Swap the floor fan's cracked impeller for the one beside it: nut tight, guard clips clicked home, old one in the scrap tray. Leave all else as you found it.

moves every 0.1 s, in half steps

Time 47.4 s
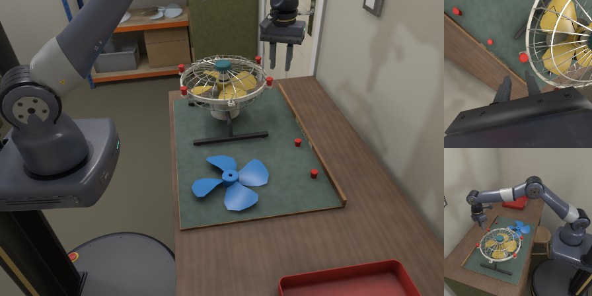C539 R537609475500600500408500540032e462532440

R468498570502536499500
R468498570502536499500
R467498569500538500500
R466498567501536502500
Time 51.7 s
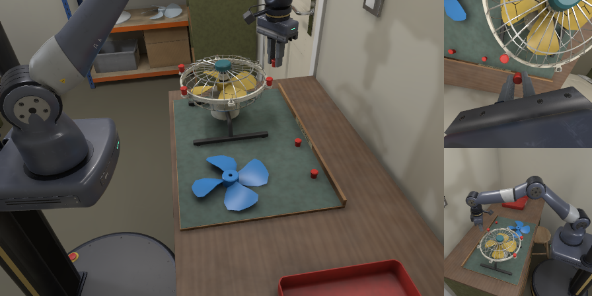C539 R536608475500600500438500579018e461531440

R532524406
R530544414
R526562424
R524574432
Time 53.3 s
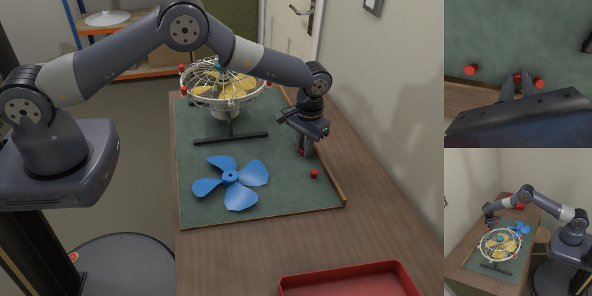C539 R552655434500600500439500579018e479554422

hold
hold
R497500499500500500513
hold
hold
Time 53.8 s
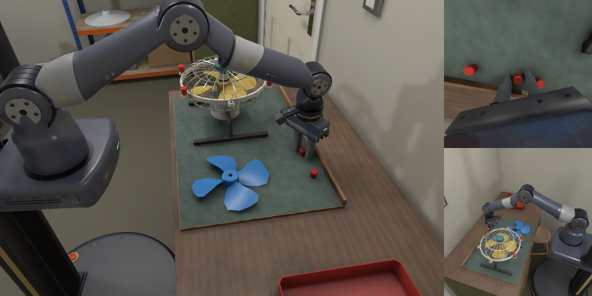C539 R552656434500600500439500579031e479554422

hold
R499488498
R499472498
R489450501
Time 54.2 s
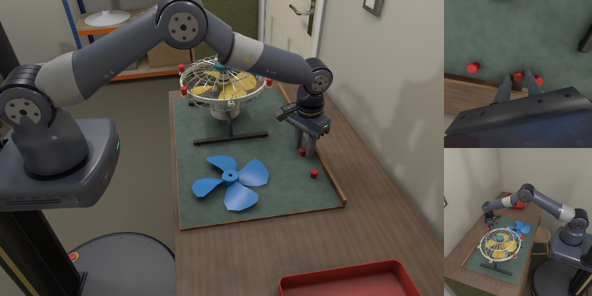C539 R552652434500600500439500579031e479552422

R473426506
R454412512
R437414519
R428422522
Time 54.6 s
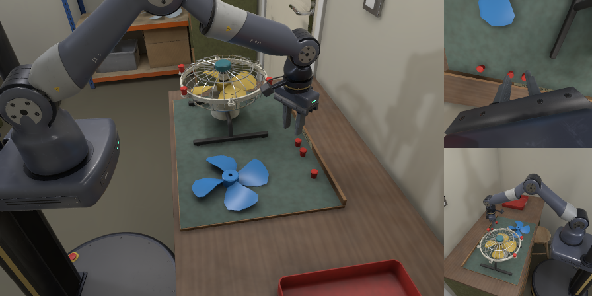C539 R541634437500600500439500579031e470536423

R425422521500500500500
R425422521
R423422522
R420426524
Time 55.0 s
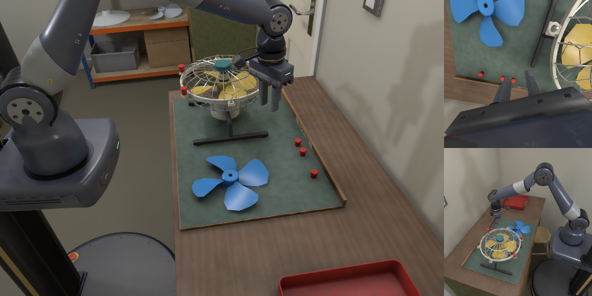C539 R525618442501600500439500579031e455519424

R413434526
R409450526
R402462530
R399478532
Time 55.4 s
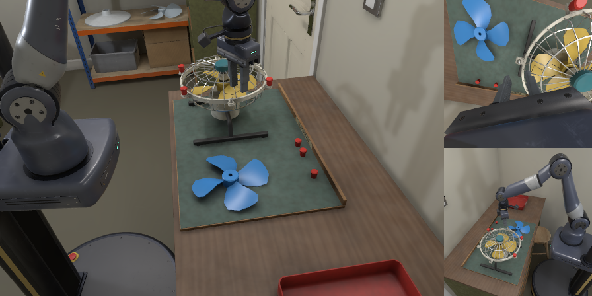C539 R505608448501600500439501579031e438507424

R396490531
R396498531
R396500531
R402502530501498502500
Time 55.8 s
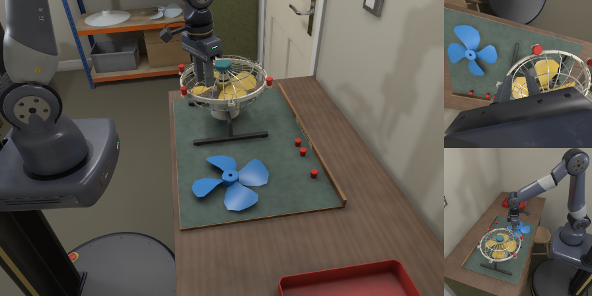C539 R483607455501600500439501579031e422500423

R413502526
R433504519
R456508511
R478506506
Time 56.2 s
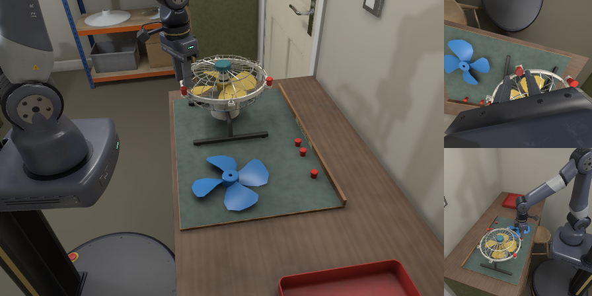C539 R470609459500600500438500579031e414498422

R492502502
hold
hold
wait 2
R499508498
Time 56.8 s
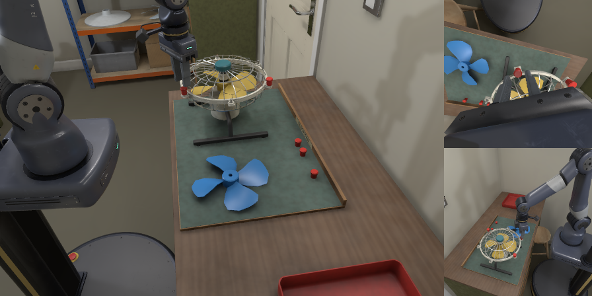C539 R470609459500600500438500579031e414498422

R499516498
R501526497
R502530499
R500526500
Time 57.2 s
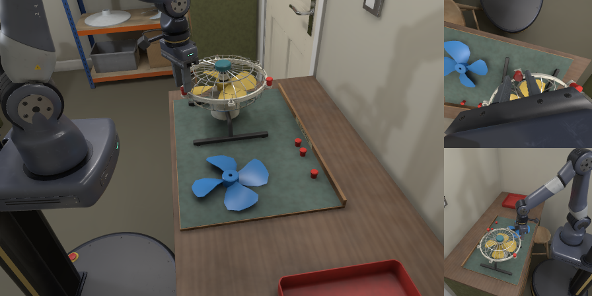C539 R470614459500600500438500579031e417499424

R499516498
hold
hold
R499500498
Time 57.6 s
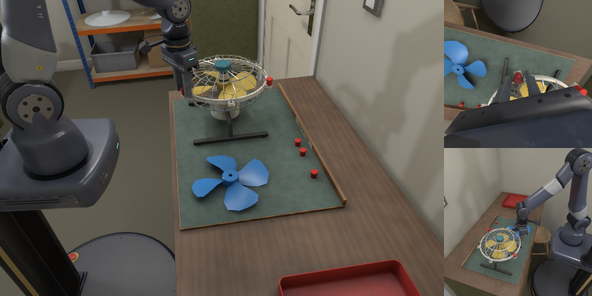C539 R470616459500600500438500579031e418499425

R499500498500500500469
hold
hold
hold
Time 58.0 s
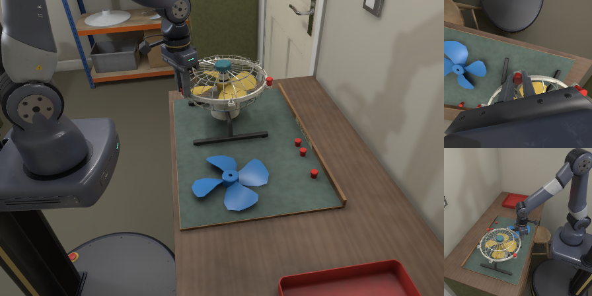C539 R470616459500600500438500579019e418499425

hold
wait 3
R499474498
R499452498
R499454498
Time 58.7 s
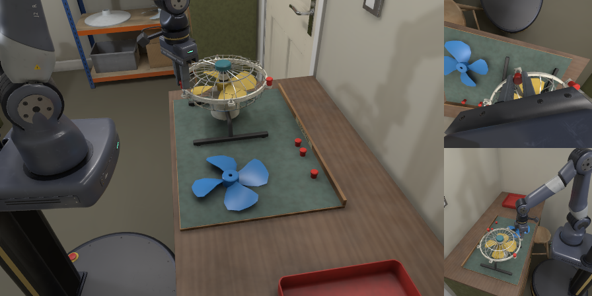C539 R470610459500600500438500579018e415498423

R499472498
R499484498
R499494498
hold
hold
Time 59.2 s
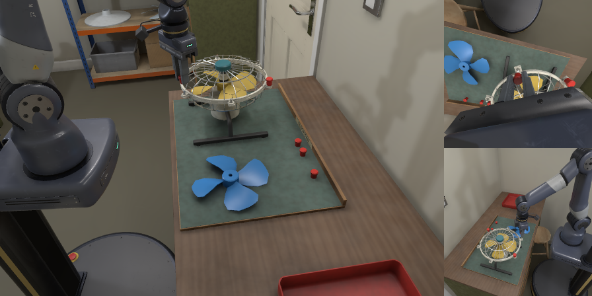C539 R470607459500600500438500579018e413497421

hold
hold
R515498489
R533496481
R560496469
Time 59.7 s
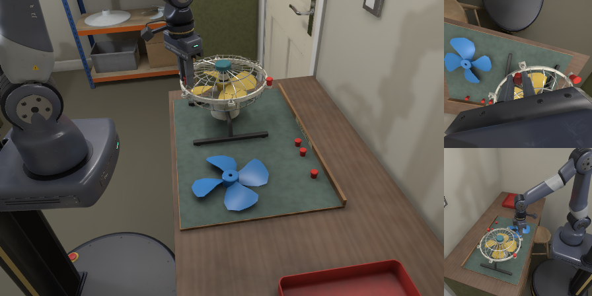C539 R475607457500600500438500579018e415498422

R582498459
R594500452
R598500450499502498500
R595502449
